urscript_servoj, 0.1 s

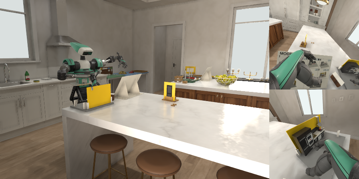R joints 73 41 -87 111 18 -86 151, 564 -112 140, 62 34 -70, 48 -88 0, 72, tips 15 3 124, 24 91 125, 6 90 125, -10 40 66, -21 39 60. L joints 48 110 -34 126 104 -35 69, 446 295 358, 32 -69 -65, -91 -42 0, 64, tips 15 -7 124, 24 -86 125, 6 -86 125, -10 -40 66, -22 -40 59. Torso joints 366. Base. Camera 2245 -1231 519, -70 69 -19, 70 72 0
servoj([1.2675, 0.7146, -1.5102, 1.9363, 0.3080, -1.5069, 2.6318]) # right
rq_move(63) # right
set_thumb([0.015, 0.003, 0.124]) # right
set_index([0.024, 0.091, 0.125]) # right
set_middle([0.006, 0.090, 0.125]) # right
set_ring([-0.010, 0.040, 0.066]) # right
set_little([-0.021, 0.039, 0.060]) # right
servoj([0.8353, 1.9124, -0.5881, 2.2004, 1.8184, -0.6075, 1.1971]) # left
rq_move(86) # left
set_thumb([0.015, -0.007, 0.124]) # left
set_index([0.024, -0.086, 0.125]) # left
set_middle([0.006, -0.086, 0.125]) # left
set_ring([-0.010, -0.040, 0.066]) # left
set_little([-0.022, -0.040, 0.059]) # left
set_torso([0.366])
set_base([0.000, 0.000, 0.0000])

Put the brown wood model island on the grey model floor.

servoj([1.2320, 0.6520, -1.5369, 1.9664, 0.2700, -1.5257, 2.6423]) # right
rq_move(62) # right
set_thumb([0.015, 0.004, 0.124]) # right
set_index([0.024, 0.090, 0.125]) # right
set_ring([-0.010, 0.041, 0.066]) # right
rq_move(85) # left
set_little([-0.021, -0.040, 0.058]) # left
